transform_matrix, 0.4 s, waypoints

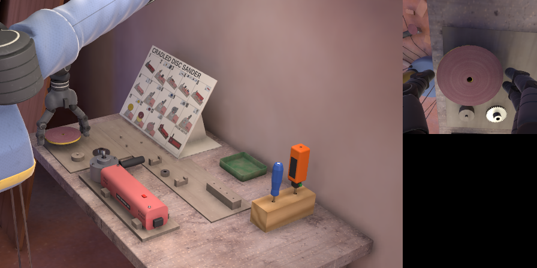R 543 305 38, 0 0 -100, 99 -17 0, 140, tips 0 -82 176, 15 80 178, -15 81 178. Base. Camera -508 -1361 1026, 65 62 -45, 71 -71 5
matrix: 0.172 0.985 -0.001 0.543 0.985 -0.172 -0.004 0.305 -0.004 0.000 -1.000 0.038; gripper: 0.140; thumb: 0.000 -0.082 0.176; index: 0.015 0.080 0.178; middle: -0.015 0.081 0.178
base: 0.000 0.000 0.000

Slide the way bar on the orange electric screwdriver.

matrix: 0.427 0.904 -0.001 0.542 0.904 -0.427 -0.002 0.296 -0.002 0.000 -1.000 0.115; gripper: 0.109; thumb: 0.000 -0.067 0.176; index: 0.015 0.062 0.178; middle: -0.015 0.062 0.178
